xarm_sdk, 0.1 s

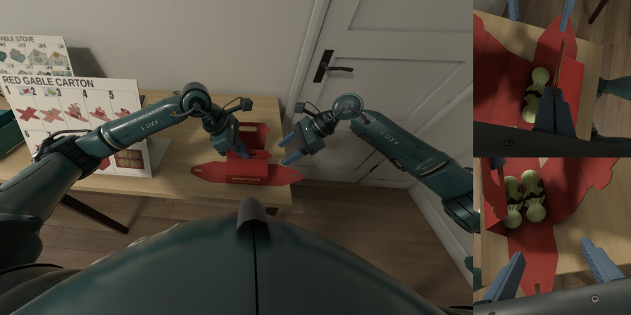R 464 -123 66, -5 57 -82, 100 1 -5, 73. L 418 4 101, 2 -55 -84, -100 -2 -1, 1. Base. Head 5 50. Camera 105 6 459, 64 5 -77, 8 -100 0
right.set_servo_cartesian([464.2, -123.2, 66.4, -176.7, -35.1, 88.9])
right.set_gripper_position(564)
left.set_servo_cartesian([418.2, 4.4, 100.8, -179.5, -33.4, -89.2])
left.set_gripper_position(5)
base.move(0.0, 0.0, 0.0)
head.move(4.5, 50.3)

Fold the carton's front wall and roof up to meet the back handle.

right.set_servo_cartesian([504.7, -120.0, 95.3, -172.5, -34.6, 86.5])
left.set_servo_cartesian([414.3, 4.2, 102.7, -172.8, -33.3, -92.9])
left.set_gripper_position(2)
head.move(4.4, 50.3)
